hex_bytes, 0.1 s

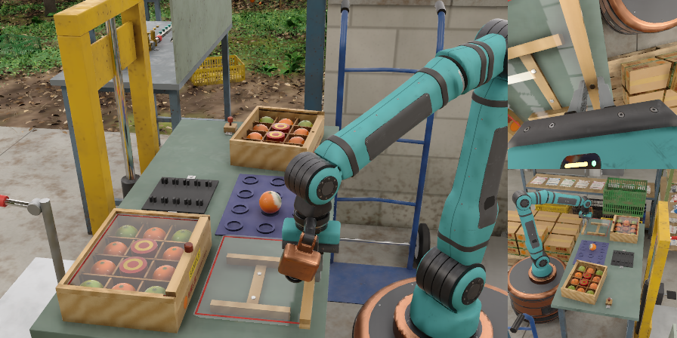R 103 722 925, 1 100 0, 99 -1 -16, 20. Base. Camera 1570, -1 46 89, 100 2 0

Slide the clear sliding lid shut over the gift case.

809809757800800800FFA800800800
